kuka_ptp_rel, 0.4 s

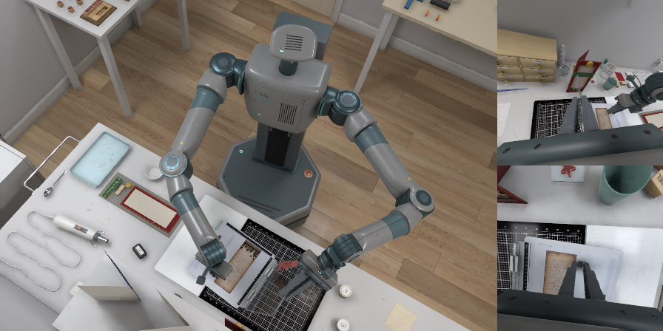R joints 82 6 -81 57 -101 92 66, 743 -17 32, 0 0 -100, -28 -96 0, 17. L joints 85 52 -71 95 -95 56 36, 777 242 245, 58 -47 -66, -25 -88 41, 10. Torso joints 611. Base. Camera 1116 172 1676, -45 -12 -88, -34 94 4

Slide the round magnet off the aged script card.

R: PTP_REL {A1 -0.13, A2 -0.05, A3 -0.06, A4 -0.07, A5 0.01, A6 -0.07, A7 -0.04}
R: GRIP(32.1)
L: GRIP(10.4)
